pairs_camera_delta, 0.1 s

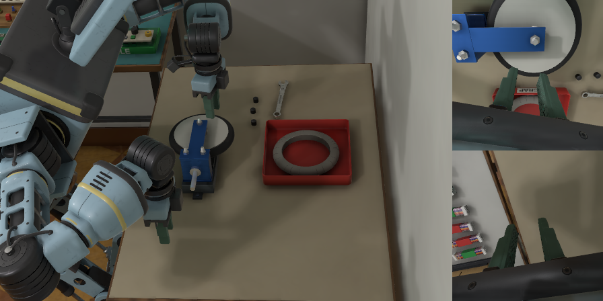R -125 169 1572, 8 75 66, 10 -67 74, 30. L -33 -103 1866, 8 75 66, 32 -64 70, 28. Base. Camera 1322, -9 -75 -66

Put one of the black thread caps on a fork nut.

R: position x=+0 y=+0 z=+0 | L: position x=+30 y=-29 z=+29 rotation rx=-2.1 ry=-20.4 rz=-18.7 | base forward=+0 left=+0 turn_left=+0.0
